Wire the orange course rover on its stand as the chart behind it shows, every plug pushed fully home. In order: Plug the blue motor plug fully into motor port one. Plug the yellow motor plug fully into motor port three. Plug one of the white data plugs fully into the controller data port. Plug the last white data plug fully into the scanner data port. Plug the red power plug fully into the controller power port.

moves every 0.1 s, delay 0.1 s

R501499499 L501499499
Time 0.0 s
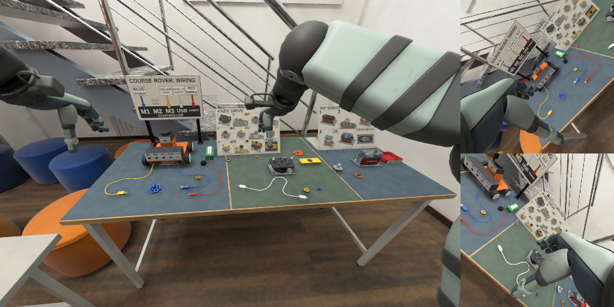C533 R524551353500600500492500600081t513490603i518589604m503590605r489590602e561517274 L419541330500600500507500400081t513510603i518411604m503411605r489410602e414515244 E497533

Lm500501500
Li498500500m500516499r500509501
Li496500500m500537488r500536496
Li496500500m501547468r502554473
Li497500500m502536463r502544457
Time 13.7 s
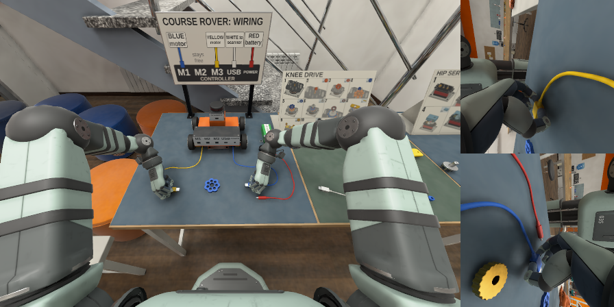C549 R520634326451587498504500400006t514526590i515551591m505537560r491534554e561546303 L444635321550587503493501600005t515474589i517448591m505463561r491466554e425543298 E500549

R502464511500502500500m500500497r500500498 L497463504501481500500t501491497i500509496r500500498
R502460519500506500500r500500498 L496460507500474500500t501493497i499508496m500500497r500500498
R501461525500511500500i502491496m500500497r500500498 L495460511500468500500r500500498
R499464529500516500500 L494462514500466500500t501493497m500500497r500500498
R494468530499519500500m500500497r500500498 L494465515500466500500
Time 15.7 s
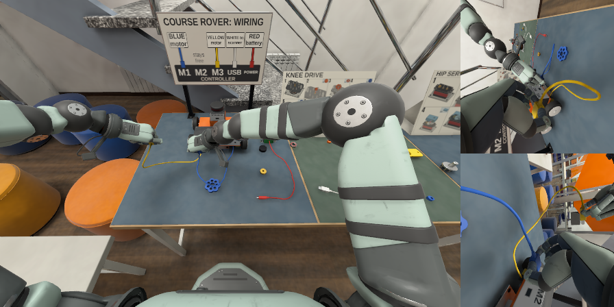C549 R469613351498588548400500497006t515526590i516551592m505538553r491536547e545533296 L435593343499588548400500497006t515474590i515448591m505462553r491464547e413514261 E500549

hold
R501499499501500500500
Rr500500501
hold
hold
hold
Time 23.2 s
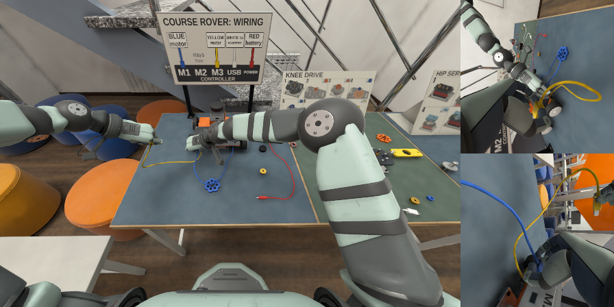C549 R465619358498587548400500496006t515526591i515552592m505536562r491534555e539540300 L435593343499588548400500498006t516474590i516449591m505462553r491464547e413514261 E500549

Ri500495500
Rt499503500i500495500
Rt499503500i500495500
R501498501t500504500
R502497503500499500500t500502500i500500499
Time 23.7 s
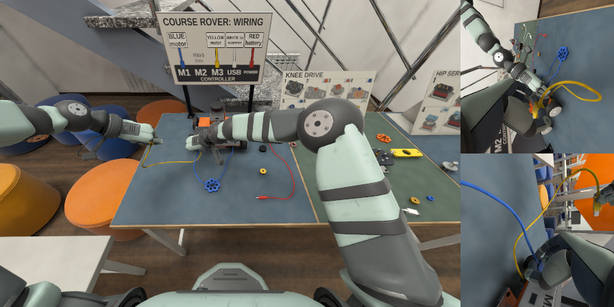C549 R465619358498587548400500496000t515528591i516545592m505536562r491534555e539540300 L435593343499588548400500498006t516474590i516449591m505462553r491464547e413514261 E500549

R502497507500498500500t500505497i501495496m500500499r500500499
R503498511500498500500t500511494i502489493m500500497r500500498
R504498515501498500500t500515492i503485491
R505498517501498500500t500514493m500500497r500500498
R505498517t499513493i502487492m500500497r500500498
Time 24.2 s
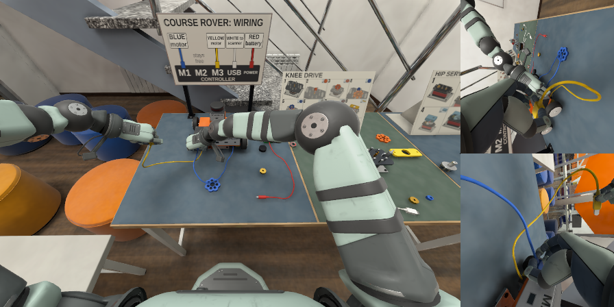C548 R465619360496588547400500492000t517531589i517543590m505536560r491534554e539542302 L435593343499587549400500498006t516474590i516449591m505462553r491464547e413515263 E500549

R504498513r500500498
R504497509
R504497505502503500500m500500497r500500498
hold
R503497505501502500500
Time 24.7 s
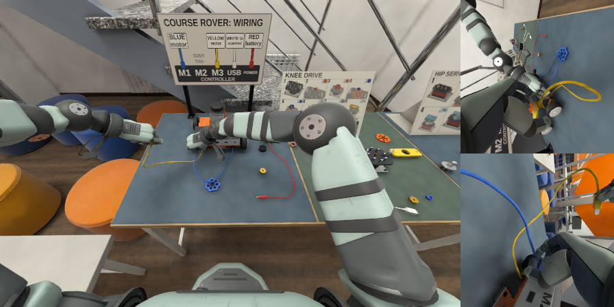C549 R465619361496588548400500491000t517531589i517543590m505537557r491534551e539543302 L435593344499588548400500498006t516474590i516449591m505462553r491464547e413515263 E500549

R504497505m500501498r500501498
hold
R503497505
R503497503t499508496i501493496m500500502r500499501
R503497501t498499499i499504499m500499506r500499504
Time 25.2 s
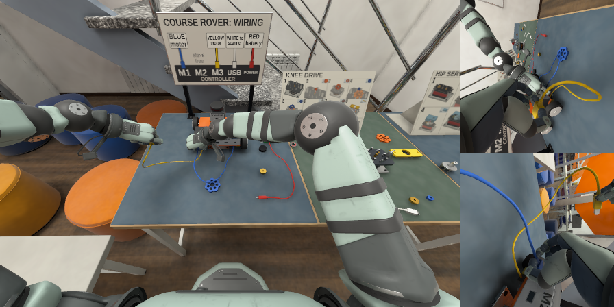C549 R465619360497588548400501492000t517531590i517543591m505538553r491535548e539542301 L435593343499588548400500498006t516474590i516449591m505462553r491464547e413515262 E500549

Rt497493501i498512501m500499507r500500506
R502496500500501501500t497492501i498513501m500499506r500500505
R502493499500502501500t497491502i498512502
R502490497500502500500t497493501i498508501m500500502r500500502
R501483495500502500500t499498500i500501500r500500501
